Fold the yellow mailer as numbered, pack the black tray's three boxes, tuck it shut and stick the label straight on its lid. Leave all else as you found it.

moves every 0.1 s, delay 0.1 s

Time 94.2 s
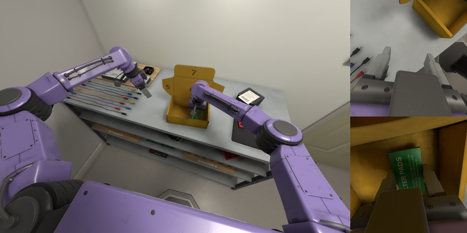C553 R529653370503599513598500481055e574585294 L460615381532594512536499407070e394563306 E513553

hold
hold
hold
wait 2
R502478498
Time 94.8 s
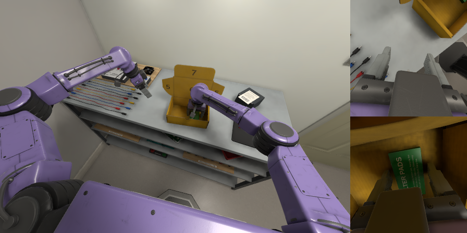C553 R529654370503599513598500481074e574585294 L460615381532594512536499407070e394563306 E513553

R503457497
R505442496e516473499
R510442494500500500503e519473497
R521451492e525479494
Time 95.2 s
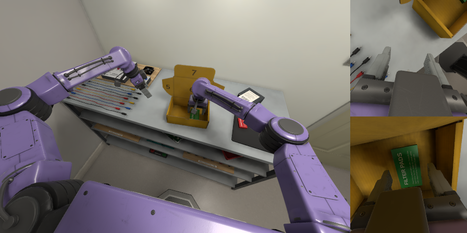C553 R530641369503599514598500481074e578577293 L460616381532594512536499407070e394563306 E513553

R534463491e533482490
R548476489499499500500e541489484
R557486486e546494479
R562491485e547498475
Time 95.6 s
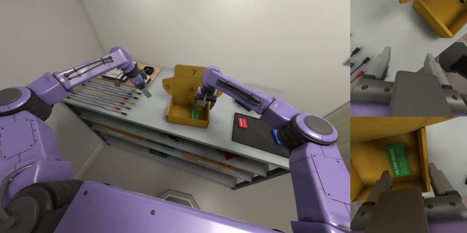C553 R542628366503599514598500482077e591572289 L460615381532594512536499407070e394563306 E513553

R564493484500499500500e546499473
R565494485500498500500e542500471
R565494484e539500470
R564495483e536500469
